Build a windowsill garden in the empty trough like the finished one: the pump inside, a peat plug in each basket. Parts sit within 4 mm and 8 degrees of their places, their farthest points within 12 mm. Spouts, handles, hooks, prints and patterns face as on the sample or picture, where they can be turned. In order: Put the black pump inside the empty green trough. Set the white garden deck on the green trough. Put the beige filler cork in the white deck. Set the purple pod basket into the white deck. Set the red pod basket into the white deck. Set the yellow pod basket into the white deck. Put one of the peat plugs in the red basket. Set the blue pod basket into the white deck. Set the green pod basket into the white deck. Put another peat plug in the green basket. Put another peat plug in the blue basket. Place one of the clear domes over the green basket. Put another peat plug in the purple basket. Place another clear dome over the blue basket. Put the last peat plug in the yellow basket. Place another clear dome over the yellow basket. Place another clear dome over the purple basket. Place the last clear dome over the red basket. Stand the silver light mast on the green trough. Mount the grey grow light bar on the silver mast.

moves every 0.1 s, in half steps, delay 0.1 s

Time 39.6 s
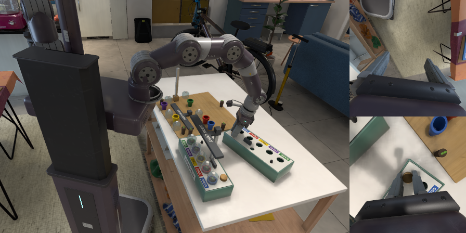C535 R584681476476597503515500599027e556573465 L336627551500600500402500521094e364525507

R498512498
R498508498
R498506498
R498502498
hold
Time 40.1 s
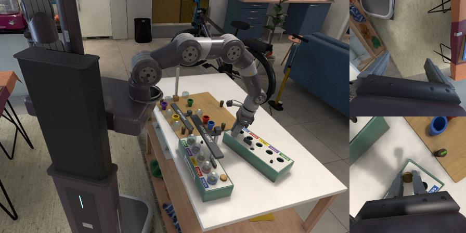C535 R584681476476597503515500599027e556572465 L337627551500600500402500521094e364525507

hold
hold
R498502498500500500514
hold
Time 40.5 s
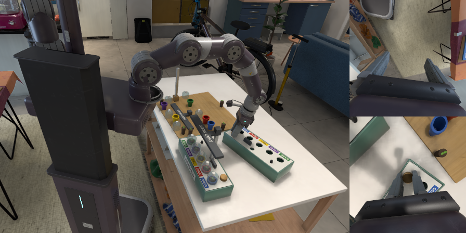C535 R584681476476597503515500599041e556572465 L337627551500600500402500521094e364525507

hold
hold
R500492500
R500478500
R489470513500502498500
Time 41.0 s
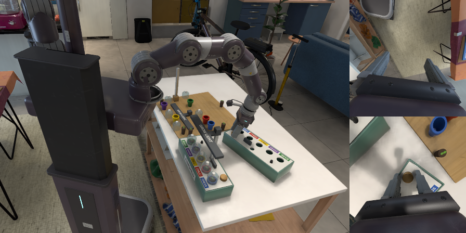C535 R584679476476597503515500599041e555570465 L337627551500600500402500521094e364525507

R470472541500504496500
R451478568498504494500
R435486589498506492500
R425492598499508490500
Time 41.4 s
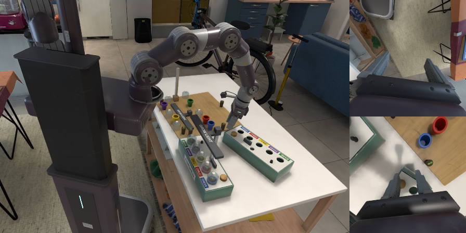C535 R575674489481598503518501598041e549562474 L337627551500600500402500521094e364525507

R417496598499508488500
R413498592499508486500
R409500588499510486500
R406502585497510486500
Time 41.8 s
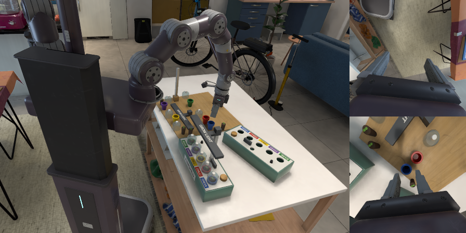C535 R557673510491600501525501597041e536555489 L337627551500600500402500521094e364525507

R402502581497510486500
R400502577497510486500
R396502573497510486500
R392502569497510486500e409490561 Le502498496
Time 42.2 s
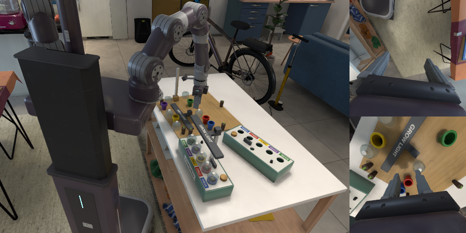C535 R533673528504600497533501595041e519553504 L337627551500600500402500521094e364524507

R389502562497510488500
R385506558497510490500
R383508552497508490500
R394512543497508490500
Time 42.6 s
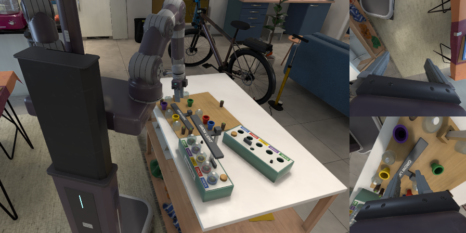C535 R509674540514599493539501592041e498554514 L336627551500600500402500521094e364525507

R408518533498506494500
R437524523500504498500
R469530510500502500500
R492528502500500500500
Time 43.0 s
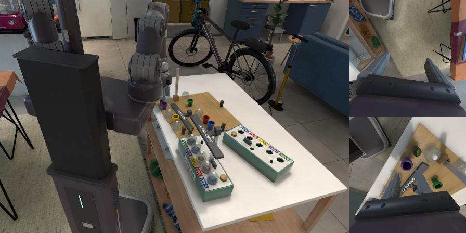C535 R498678544516598492541501591041e486560519 L336627551500600500402500521094e364525507

hold
R502504500
hold
hold
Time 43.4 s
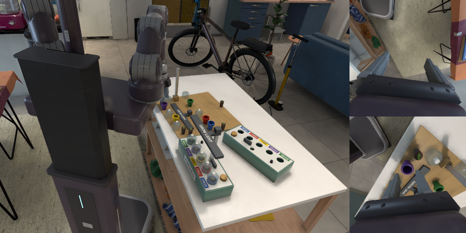C535 R498680545516598492541501591041e486561519 L336627551500600500402500521094e364525507

hold
hold
R504504496
hold
hold
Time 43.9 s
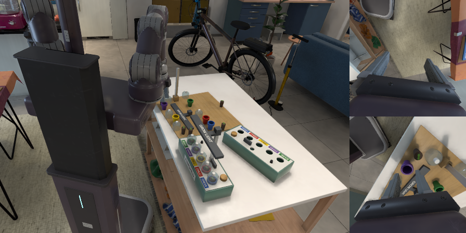C535 R498680544516598492541501591041e486561519 L336627551500600500402500521094e364525507

hold
R502514498500500500508
R504528496
R504532496
R502528498
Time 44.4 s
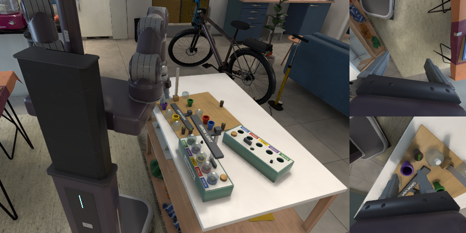C535 R498684544516598492541501591049e487565520 L336627551500600500402500521094e364525507

R500524498
R500518496
hold
hold
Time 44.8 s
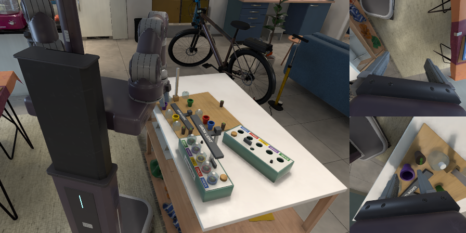C535 R498688544516598492541501591049e487568521 L336627551500600500402500521094e364525507

hold
R502502500500500500487
hold
R500502498
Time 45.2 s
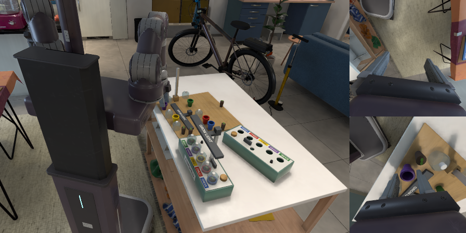C535 R499688544516598492541501591038e487568521 L336627551500600500402500521094e364525507

hold
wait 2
R502494498
R502478498
R508452494
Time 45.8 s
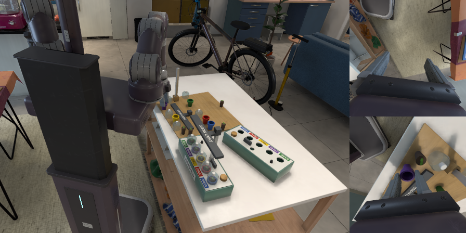C535 R498686544516598492541501591038e487566521 L336627551500600500402500521094e364525507

R521426489
R545418476
R574428464
R597446453
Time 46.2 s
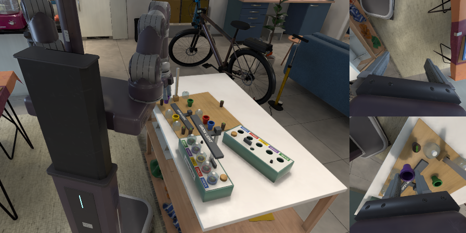C535 R505671541516598492541500591038e493552513 L336627551500600500402500521094e364525507

R609464445
R613478440
R611490436
R612496434
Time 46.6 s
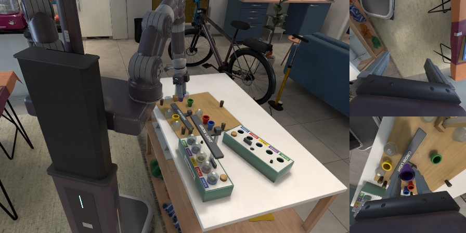C535 R527664530515599492541501591038e508546505 L337627551500600500402500521094e364525507

R610500431
R610500429500500498500
R608502427
R606502423
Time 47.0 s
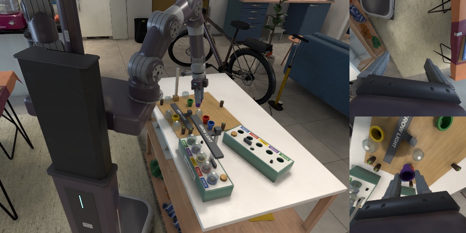C535 R553663514515599493541500591038e523545495 L337627551500600500402500521094e364525507

R604502421
R602502421
R600502419
R600500415
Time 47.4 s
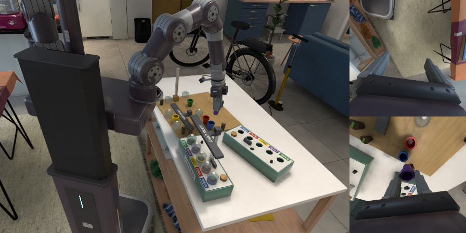C535 R572663500515599493541500591038e536547483 L337627551500600500402500521094e364525507

R597500413
R595502411
R593502409
R591502408
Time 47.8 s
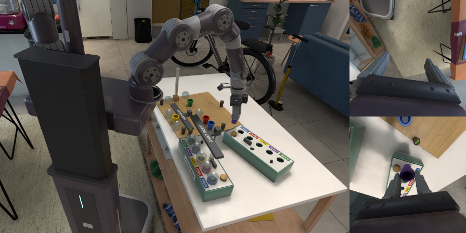C535 R592663482515599493541500591038e546552470 L337627551500600500402500521094e364525507

R589502406
R587504402
R585508400
R577512408
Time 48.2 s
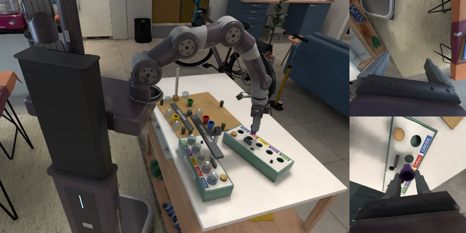C535 R610664463515599493541500591038e554560458 L337627551500600500402500521094e364525507

R562516421498498498500
R543522444
R521530471
R505528490
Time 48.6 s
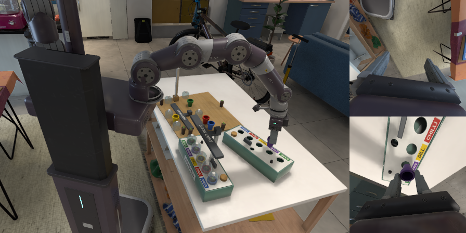C535 R622667448515599493540501592038e558571451 L337627550500600500402500521094e364525507

hold
R498504500
hold
hold
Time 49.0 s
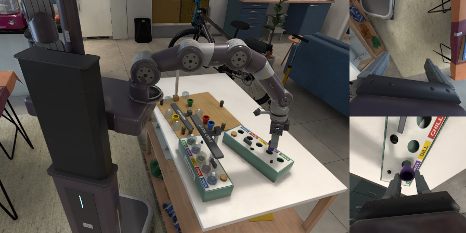C535 R622670448515599492540501592038e559572451 L337627551500600500402500521094e364525507

hold
hold
R496500500
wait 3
R498512498
